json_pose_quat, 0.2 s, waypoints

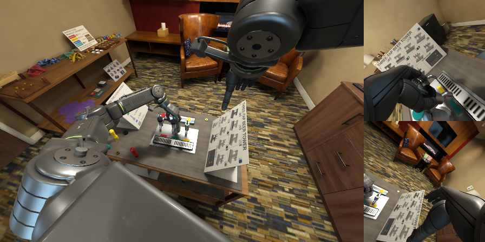R 408 56 569, 0 0 -100, 100 0 0, 81, tips 13 -10 103, 18 89 104, 3 90 105, -11 90 102, -24 88 86. L 500 314 212, -1 -1 -100, -16 99 -1, 28, tips 18 -17 104, 22 -58 105, 3 -59 105, -8 -36 47, -18 -35 42. Base. Camera 120 40 773, 56 32 -77, 49 -87 0
{"right": {"position": [0.408, 0.056, 0.569], "rotation": [0.000, -0.707, -0.707, 0.001], "gripper": 0.081, "thumb": [0.013, -0.010, 0.103], "index": [0.018, 0.089, 0.104], "middle": [0.003, 0.090, 0.105], "ring": [-0.011, 0.090, 0.102], "little": [-0.024, 0.088, 0.086]}, "left": {"position": [0.500, 0.314, 0.212], "rotation": [0.003, 0.082, -0.997, 0.003], "gripper": 0.028, "thumb": [0.018, -0.017, 0.104], "index": [0.022, -0.058, 0.105], "middle": [0.003, -0.059, 0.105], "ring": [-0.008, -0.036, 0.047], "little": [-0.018, -0.035, 0.042]}, "base": [0.000, 0.000, 0.000]}

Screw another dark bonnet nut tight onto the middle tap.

{"left": {"position": [0.502, 0.314, 0.213], "rotation": [0.004, 0.081, -0.997, 0.004], "gripper": 0.055, "thumb": [0.013, -0.006, 0.104], "index": [0.020, -0.073, 0.105], "middle": [0.005, -0.072, 0.105], "ring": [-0.008, -0.034, 0.053], "little": [-0.018, -0.034, 0.047]}}
